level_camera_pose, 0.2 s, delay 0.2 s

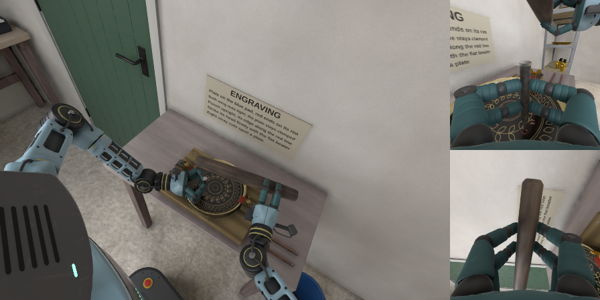R 222 596 333, 32 0 95, 10 99 -4, 18, tips 18 -14 130, 19 21 130, -19 17 130, -19 -18 130. L 38 734 401, 100 0 -2, -2 1 -100, 6, tips 19 11 108, 19 -11 107, -19 -11 107, -19 11 107. Base. Camera 855, 10 79 61, 99 -13 0
R555649333532500595510599496018t500500500i500500500m500500500r500500500 L509684350600500498498501400006t500500500i500500500m500500500r500500500 B500500500

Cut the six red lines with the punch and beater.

R554645334531500595508600497003t500525487i501452464m501459472r501548459 L508684351600499498498501400000t500487490i500519481m500519481r500481482
